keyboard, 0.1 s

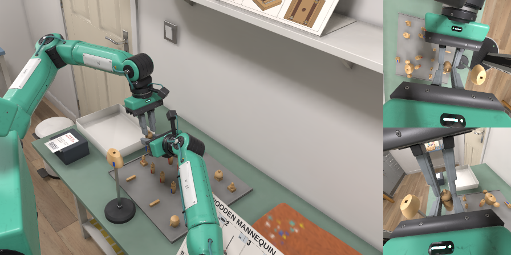R -104 727 907, -62 41 67, 74 1 67, 26. L -103 688 908, 15 98 -15, -74 0 -67, 20. Base. Camera 1795, 3 60 80, 100 -5 0

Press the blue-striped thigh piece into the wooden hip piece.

R> a1 f8 s1 x25 L> a2 r9 w1
